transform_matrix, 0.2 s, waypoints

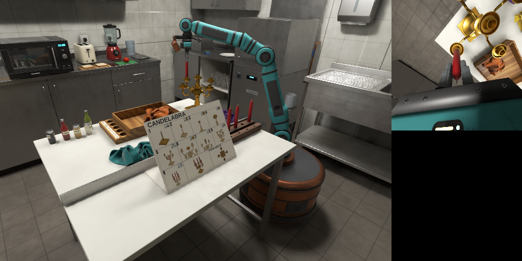R 724 304 338, 0 0 -100, -73 68 0, 20. Base. Camera -337 1586 663, 53 -70 -47, -79 -61 2
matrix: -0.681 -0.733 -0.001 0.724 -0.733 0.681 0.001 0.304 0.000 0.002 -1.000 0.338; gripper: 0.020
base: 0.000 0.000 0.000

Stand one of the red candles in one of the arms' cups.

matrix: -0.681 -0.732 0.000 0.724 -0.732 0.681 0.002 0.304 -0.001 0.001 -1.000 0.332; gripper: 0.000
